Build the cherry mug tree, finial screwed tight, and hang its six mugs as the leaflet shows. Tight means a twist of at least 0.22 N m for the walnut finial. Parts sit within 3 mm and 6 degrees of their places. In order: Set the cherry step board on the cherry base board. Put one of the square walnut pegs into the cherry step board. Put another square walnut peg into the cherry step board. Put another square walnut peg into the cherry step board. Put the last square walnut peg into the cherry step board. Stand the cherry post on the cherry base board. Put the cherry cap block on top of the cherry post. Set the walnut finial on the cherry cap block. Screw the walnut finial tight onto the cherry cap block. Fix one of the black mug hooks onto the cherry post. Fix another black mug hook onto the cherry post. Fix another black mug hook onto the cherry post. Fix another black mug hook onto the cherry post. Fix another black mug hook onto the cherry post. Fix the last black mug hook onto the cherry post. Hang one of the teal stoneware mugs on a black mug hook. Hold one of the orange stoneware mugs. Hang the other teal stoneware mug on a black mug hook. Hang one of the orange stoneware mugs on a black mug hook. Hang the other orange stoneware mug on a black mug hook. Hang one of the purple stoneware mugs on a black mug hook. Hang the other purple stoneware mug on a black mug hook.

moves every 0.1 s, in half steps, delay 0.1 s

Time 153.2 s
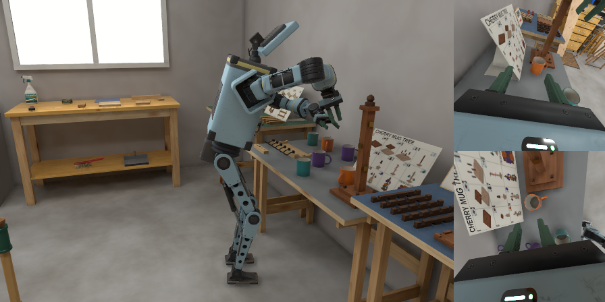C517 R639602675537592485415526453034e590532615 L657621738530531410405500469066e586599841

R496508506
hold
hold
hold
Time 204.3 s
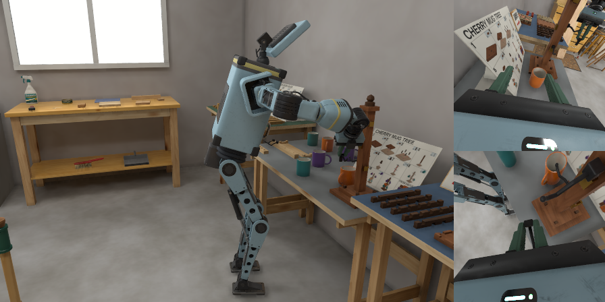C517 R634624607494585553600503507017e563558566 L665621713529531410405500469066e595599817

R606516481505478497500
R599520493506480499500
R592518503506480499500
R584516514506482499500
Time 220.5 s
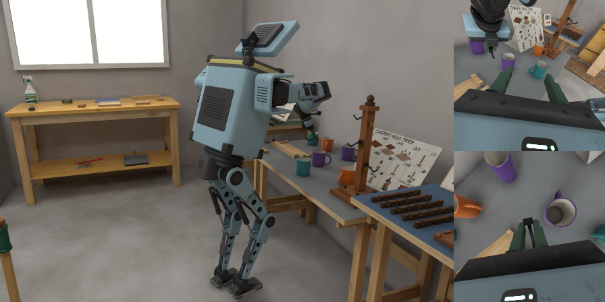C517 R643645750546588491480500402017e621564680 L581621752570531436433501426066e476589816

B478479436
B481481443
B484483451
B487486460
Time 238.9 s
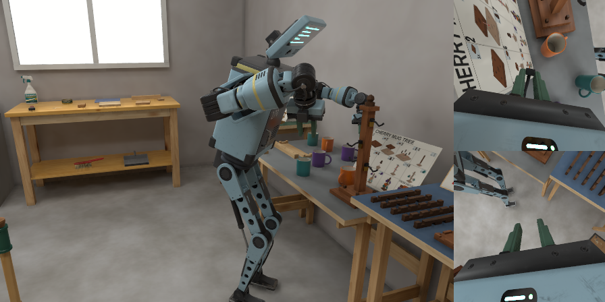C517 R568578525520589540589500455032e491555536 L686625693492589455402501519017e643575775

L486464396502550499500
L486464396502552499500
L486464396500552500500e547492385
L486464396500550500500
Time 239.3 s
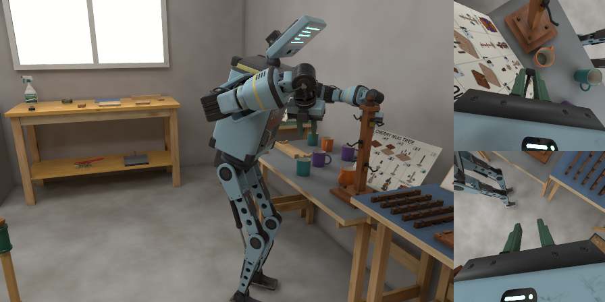C517 R568578525520589540589500455032e491555536 L683617670475589462417500555017e655576751

L489462397499550498500
L489464397499550498500
L490464399502550499500
L489466401502550499500
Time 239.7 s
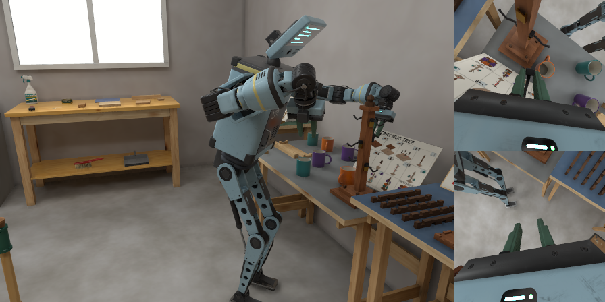C517 R568578525520589540589500455032e491555536 L680609647463589474444500583017e659572721

L482470415499540498500
L475480437499528498500
L469490462499516498500e490484460
L465496481500506500500e499496494
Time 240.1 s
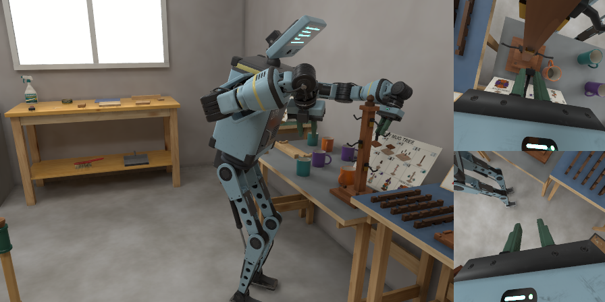C517 R567578525520589540589500455032e491555536 L676604630458590486469500595017e656566701

L477498493
hold
hold
hold
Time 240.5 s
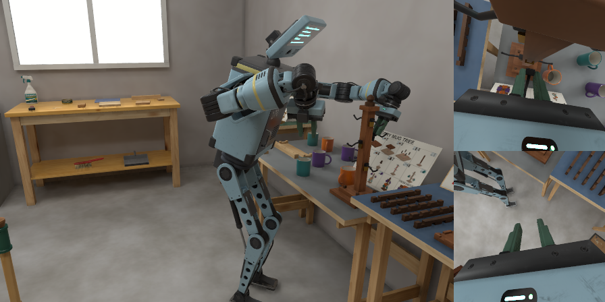C517 R568578525520589540589500455032e491555536 L672604629458590486470500595017e656566702

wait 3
L489498496
L478498491
L473498490
L474498492
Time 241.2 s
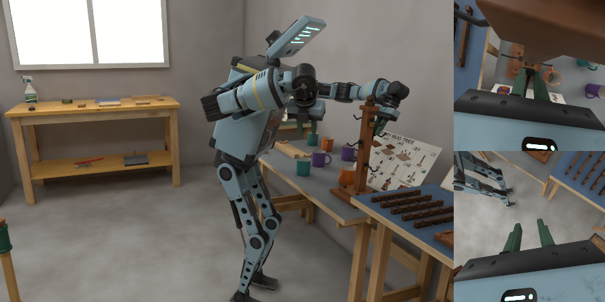C517 R568578525520589540589500455032e491555536 L669603628458590486470500595017e656567702

L485500496
L495500498
hold
hold
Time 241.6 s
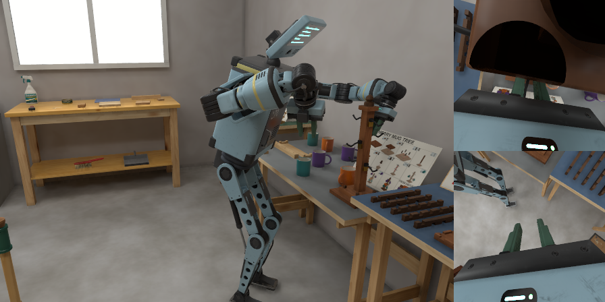C517 R568578525520589540589500455032e491555536 L666603627458590486470500595017e656568703

hold
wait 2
L500510500
L500518500
L502524499
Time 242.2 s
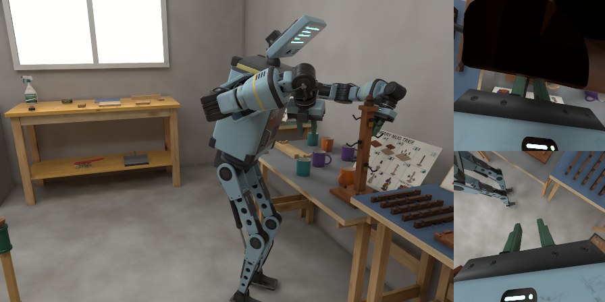C517 R568578525520589540589500455032e491555536 L666605627458590486470500595017e656569703

L503524501
L503526501
L503526501
L500516500
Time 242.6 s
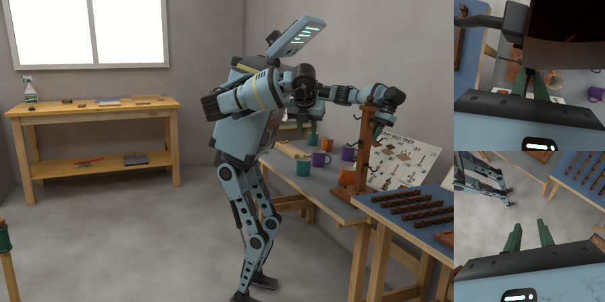C517 R568578525520589540589500455032e491555536 L667611627458590486470500595017e656571703

L500506500
hold
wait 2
L500504500500500500515
hold
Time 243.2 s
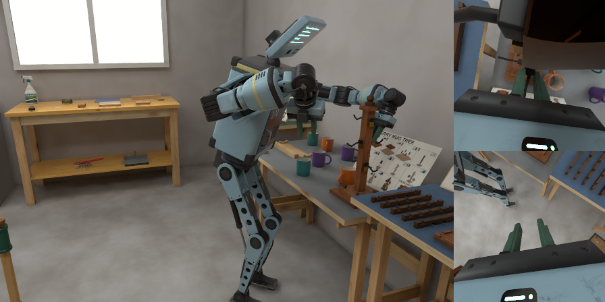C517 R567578525520589540589500455032e491555536 L667611627457589486470500595017e656572703

hold
hold
hold
hold
L505488502
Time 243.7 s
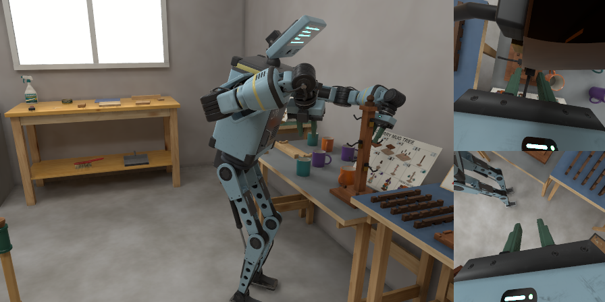C517 R568578525520589540589500455032e491555536 L667612627457589486470500595032e656572703

L511476504
L515464504
L518458509500500500540
L517474527500496500540
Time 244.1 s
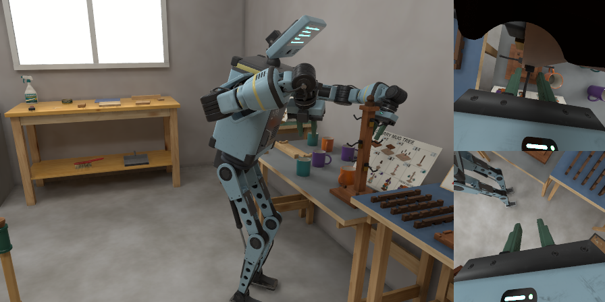C517 R568578525520589540589500455032e491555536 L669606628457589486470500595032e656568702

L518494551502490499540e516500557
L520506581500482500540e518510593
L526508603500478500540e514514615
L528510611500478500528e504514617
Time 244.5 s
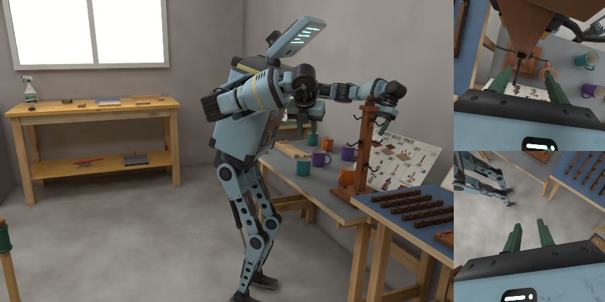C517 R568578525520589540589500455032e491555536 L674604641460590482460500592083e660569721

L526518612501478502500e496516613
L527518609500476500500
L524528608503476501500
L526532607503476501500
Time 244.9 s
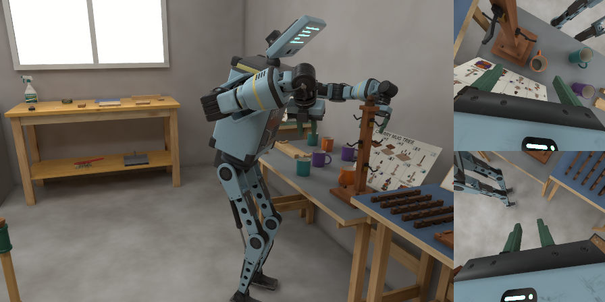C517 R568578525520589540589500455032e491555536 L679608666464590475444500583104e657573745

L528536606500476500500
L525540605500478500500
L525540601500478500500e466498578
L520534581500482500500
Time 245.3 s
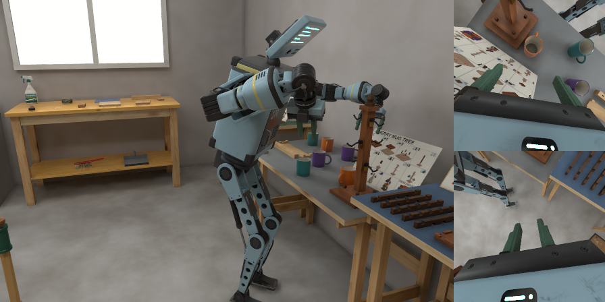C517 R568578525520589540589500455032e491555536 L685616689468590470431500572104e650574764

L514524558502488499500
L507512530502494499500
hold
hold
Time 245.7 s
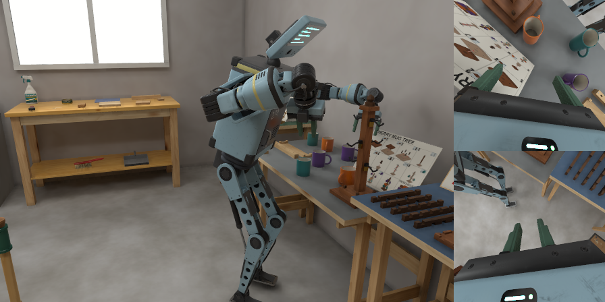C517 R568578525520589540589500455032e491555536 L688621700471590468425500566104e647574770

hold
hold
B496502500
B490507500
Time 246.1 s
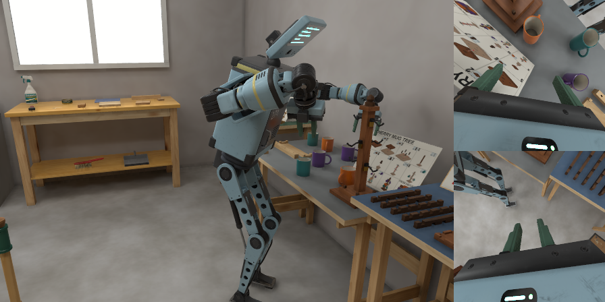C517 R567578525520589540589500455032e491555536 L688621700471590468425500566104e647574770

B483512500
B476517500
B469522500
B464526500
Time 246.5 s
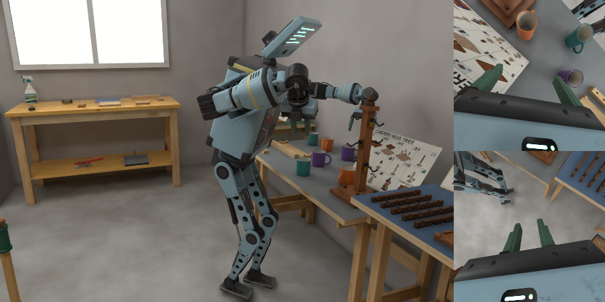C517 R562578536520589540589500455032e485555547 L682621711471590468425500566104e641574781

B460529499
B456531499
B452533500
B450535500
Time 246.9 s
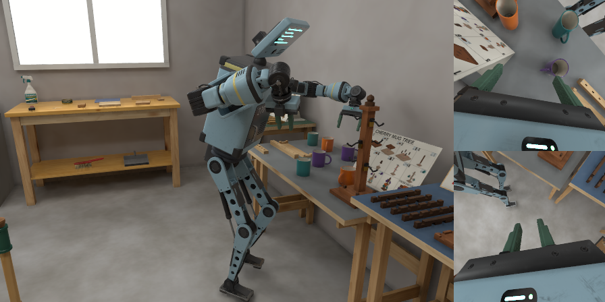C517 R550578557520589540589500455032e474555568 L671621732471590468425500566104e630574802

B449536499
B449537499
B450536500
B452534500
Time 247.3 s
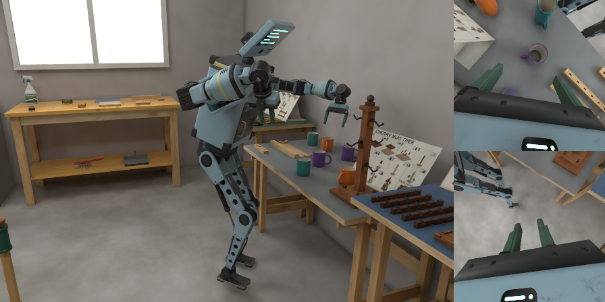C517 R537578582520589540589500455032e461555593 L658621756471590468425500566104e617574826

B454532500
B457530499
B462527499
B468523500
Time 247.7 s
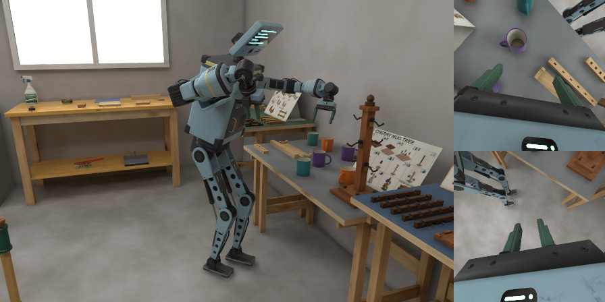C517 R526578603521589540589500455032e449555614 L647620777471590468425500567104e607574846

B474519500
B480514500
B487509500
B494504500
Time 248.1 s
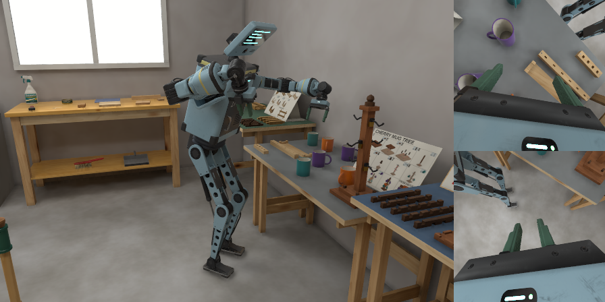C517 R520578613521589540589500455032e444555624 L642620787471590468425500566104e601574856

hold
hold
hold
hold
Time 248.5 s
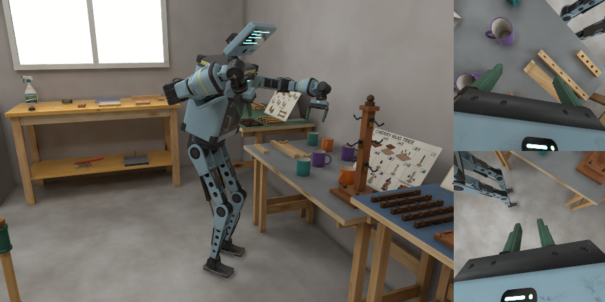C517 R521578612520589540589500455032e444555624 L642621786471590468425500567104e601574857

L505508524500496500500
L511518548500490500500
L520530575500482500500
L524538597500478500500
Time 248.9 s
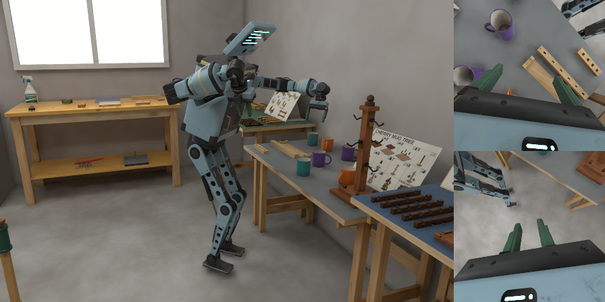C517 R521578612520589540589500455032e444555624 L644624796474590466421500561104e598574862

L526540607500478500500
L527540609500478500500
L528540606502478499500
L528540606502476499500
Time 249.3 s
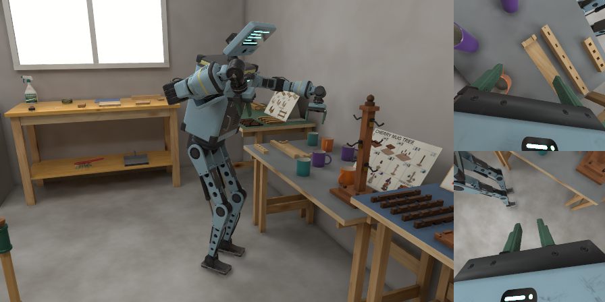C517 R520578613520589540589500455032e444555624 L650633820480590462411500546104e591573870

L526540607500476500500
L527540609502478499500e491498509
L529540608502478499500e497502499
L529538604502478499500
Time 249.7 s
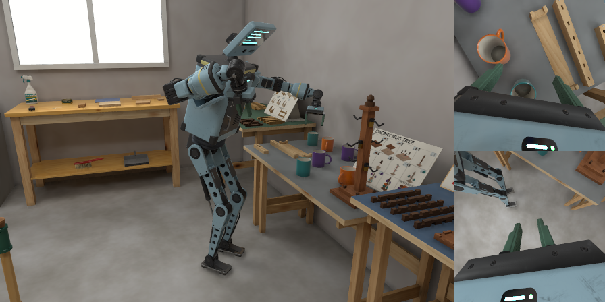C517 R520578613521589540589500455032e444555624 L656642844487590459405500530104e589574872

L522542589502480499500
L518542567500484500500
L510546531500490500500
L501546497502496499500
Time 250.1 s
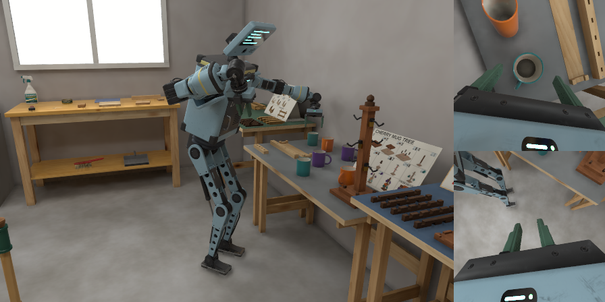C517 R520578613520589540589500455032e444555624 L660651859492590458402500518104e592579867

L499528489
L500508496
hold
hold
hold
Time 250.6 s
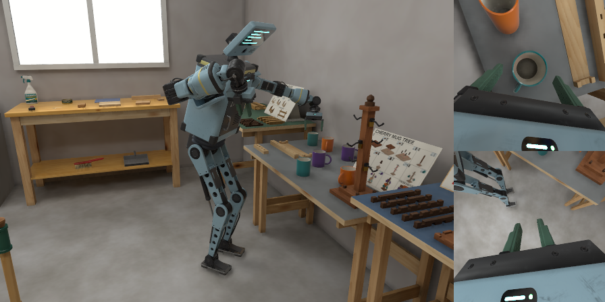C517 R521578612520589540589500455032e444555624 L660655857492591458402500518104e592581866

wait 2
L498516492500504500500
L494534483500508500500
L494542478500508500500
L496538482
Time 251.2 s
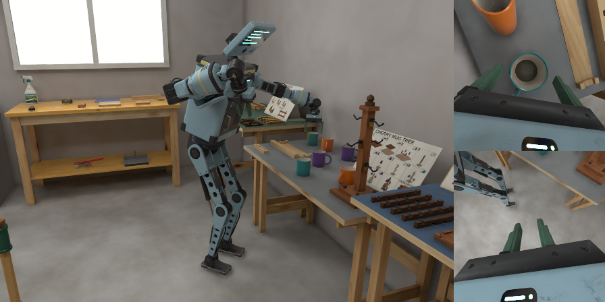C517 R521578612520589540589500455032e444555624 L659661855491591459403500522104e593584864

L497528488
L499516494
L500506496
L499502498
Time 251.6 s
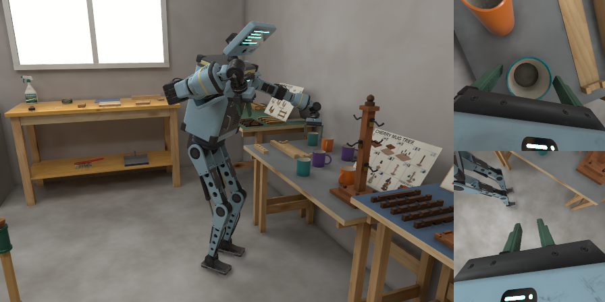C517 R520578613520589540589500455032e444555624 L659665853490591459403500523104e594586862

hold
L500500500500500500460
L500500500500500500460
L500500500500500500460
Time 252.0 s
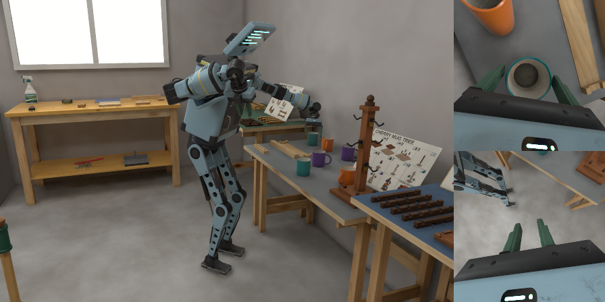C517 R520578613520589540589500455032e444555624 L659665853491591459403500523082e594586862

L500500500500500500460
L500500500500500500490
L500500500500500500490
L500500500500500500490
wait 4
L497472493
L492446484
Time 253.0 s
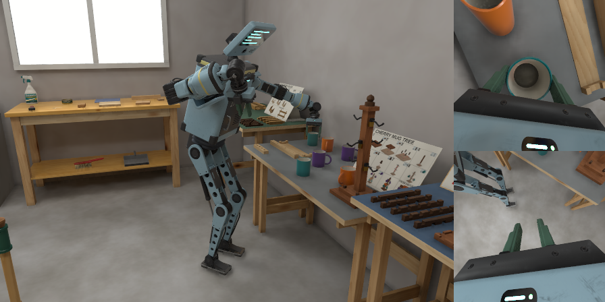C517 R521578612520589540589500455032e444555624 L659665852490591459403500523080e593585864

L483442464e471450551
L470450441
L464454428501500497500
L463452422506504490500
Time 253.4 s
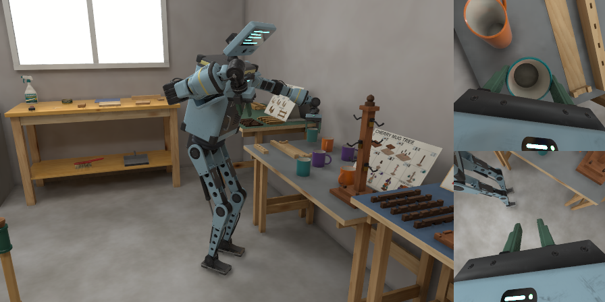C517 R521578613520589540589500455032e444555624 L654653843491591460403501523080e586575875

L463450416511506486500
L463446411516510482500
L462446410519512475500
L462444410522514472500
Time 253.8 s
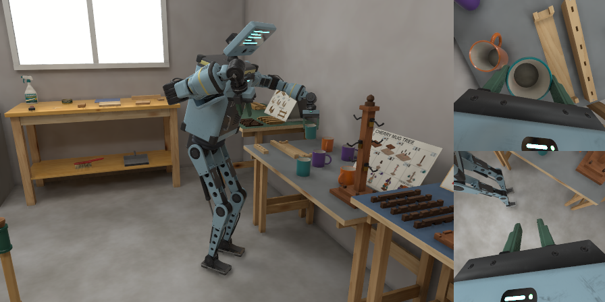C517 R521578613520589540589500455032e444555624 L646642824501595470405510528080e582568880

L462444410524516471500
L462444410524516471500
L462444410524516471500
L464444409524516471500e549522450
